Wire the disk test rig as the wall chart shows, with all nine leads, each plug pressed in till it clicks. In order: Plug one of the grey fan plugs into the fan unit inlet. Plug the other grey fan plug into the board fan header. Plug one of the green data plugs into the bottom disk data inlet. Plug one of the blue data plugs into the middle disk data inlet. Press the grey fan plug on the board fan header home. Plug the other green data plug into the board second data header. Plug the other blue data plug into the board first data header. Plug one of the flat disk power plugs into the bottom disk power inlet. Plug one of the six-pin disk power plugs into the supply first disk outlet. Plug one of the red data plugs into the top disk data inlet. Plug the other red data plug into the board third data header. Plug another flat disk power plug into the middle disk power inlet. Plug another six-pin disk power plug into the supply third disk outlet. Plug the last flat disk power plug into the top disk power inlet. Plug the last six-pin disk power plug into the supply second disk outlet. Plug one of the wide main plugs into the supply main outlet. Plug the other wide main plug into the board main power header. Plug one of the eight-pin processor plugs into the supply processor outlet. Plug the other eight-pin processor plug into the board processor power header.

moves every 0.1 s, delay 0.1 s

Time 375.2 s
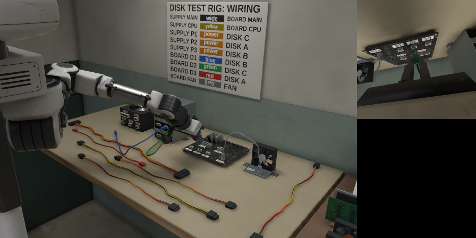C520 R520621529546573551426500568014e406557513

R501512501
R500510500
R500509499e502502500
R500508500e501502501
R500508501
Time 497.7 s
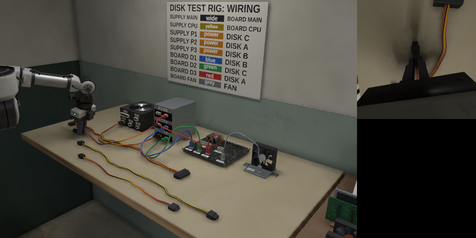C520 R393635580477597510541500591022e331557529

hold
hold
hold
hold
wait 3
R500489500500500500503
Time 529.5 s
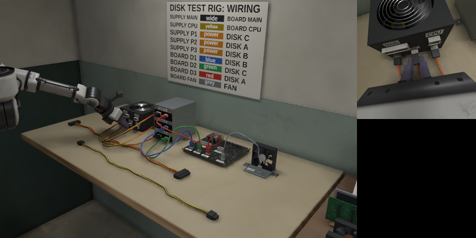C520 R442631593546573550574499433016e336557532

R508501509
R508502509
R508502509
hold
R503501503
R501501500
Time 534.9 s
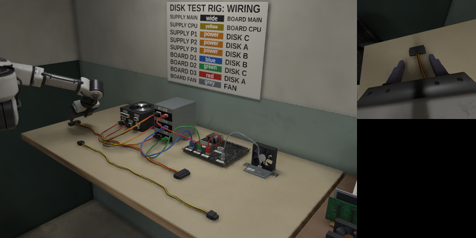C520 R385625604448571547567500574063e340555534

hold
R498502503
R493506507
R488511512
R484515515
R485517514500501500500
R489517511
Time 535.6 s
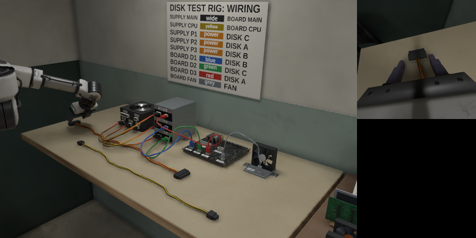C520 R380630609447571547567500574063e339558534

R494513506
R498509503
R499505501
R500503500
hold
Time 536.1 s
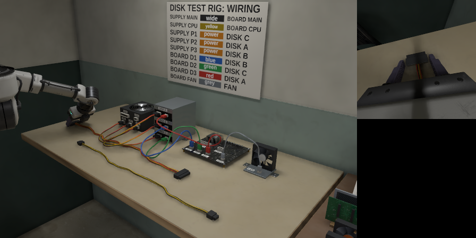C520 R378634611448571548568500574063e339561534

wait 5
R500503500500500499460
R500503500500500499460
R500502500500500499460
hold
R500502501500500499460
R500503501500500500490
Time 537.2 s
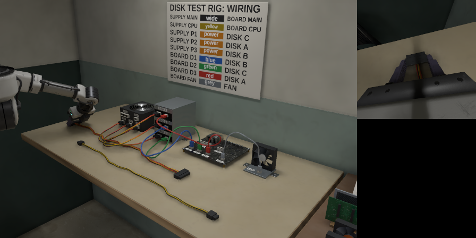C520 R377634611448571547567500574053e339561534

R500503501500500500490
R500502501500500500490
Re501496500
hold
hold
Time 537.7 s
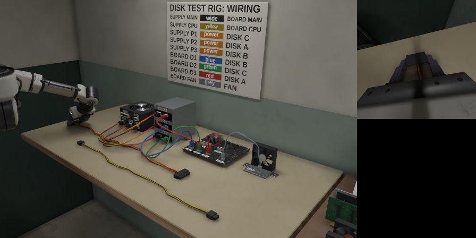C520 R377634611447571547567500574053e340560534

hold
hold
Re495511498
R500503500
hold
hold
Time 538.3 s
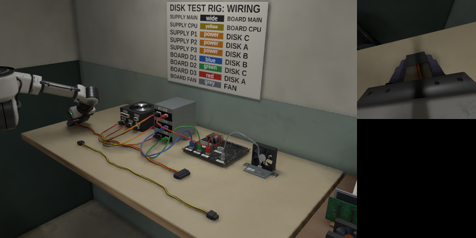C520 R377634611447571548567500574053e339562534

Re486564488
hold
hold
R499503500
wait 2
R491496497500501500500
R482491493500503500500
R469488488500506500500
R460489484500508500500
R453488477500511500500
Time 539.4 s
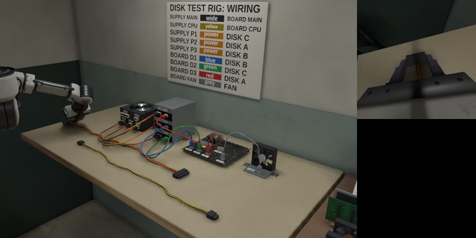C520 R369631608450571550571500570053e327558526

R454483470500514500500
R465474461500516500500
R480466457500518500500
R496461455499518500500e451558437
R507459455499517500500e461623440
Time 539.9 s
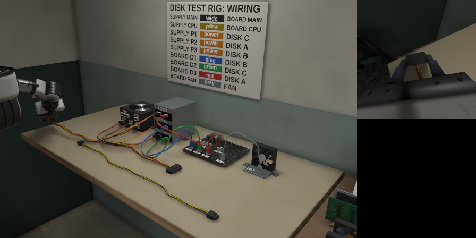C520 R353619591465570562587500549053e303551500

R513456453500516500500e486661451
R515449451501517501500e512635467
R516453453501516501500e519590482
R514463462500513500500e514542493
R510476476499509501500e505510501
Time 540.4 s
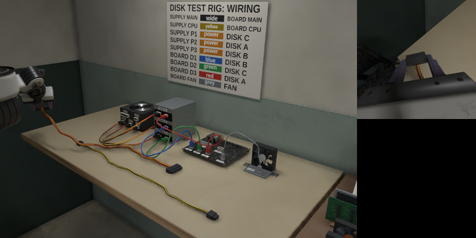C520 R360599570483570569597500524053e303600486

R506484483499506500500e504508501
R503492491e503507501
hold
hold
hold
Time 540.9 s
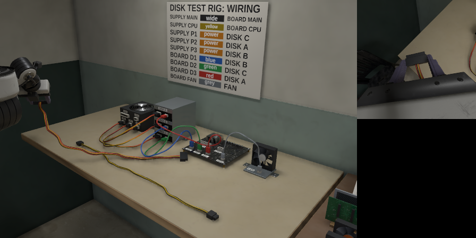C520 R362593564488571570598500518053e304602487

hold
R503501507500496500500e498488509
R506503516500491500500e498475520
R509504525499486500500e500461533
R511505530499483500500e507456541
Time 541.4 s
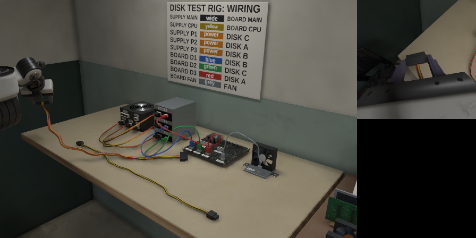C520 R364594570480571567596500528053e304594494

R516506534500480500500e516450549
R522508536500479500500e524447552
R528508535500479500500e534447553
R532507533500480499500e542449550
R537506528501481499500
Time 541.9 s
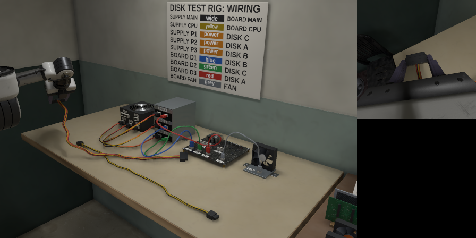C520 R375598587458571556580501560053e317568519

R541506523500483499500
R547507515500485499500e558451535
R548505509500488500500e558435527
R543500502501491500500e552445518
R539502496499495498500e543471512
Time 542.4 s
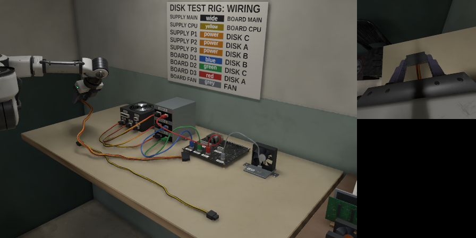C520 R397601594445570545563500577053e345549535

R529501495e531476506
R520500495500499499500e522480502
R510500497e512489501
hold
R500500500499499500500
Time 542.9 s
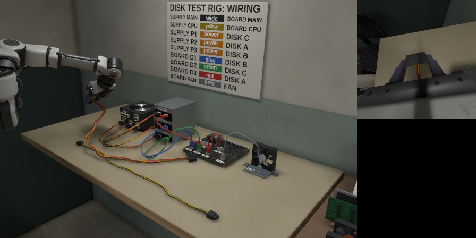C520 R405601592445571544562500579053e355540536

hold
hold
R501498499500506500500
R503496499500513499500
R504495498500520499500
